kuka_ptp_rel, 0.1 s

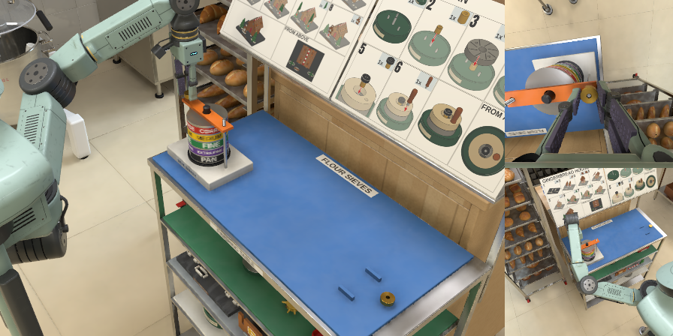R joints -52 109 69 77 75 114 168, 754 101 195, 0 0 -100, 34 94 0, 27. Torso joints 571. Camera -110 -838 962, 59 50 -63, 65 -76 0

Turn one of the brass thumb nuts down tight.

PTP_REL {A1 -0.08, A2 0.06, A3 0.01, A4 0.21, A5 0.09, A6 -0.10, A7 -0.14}
GRIP(37.3)
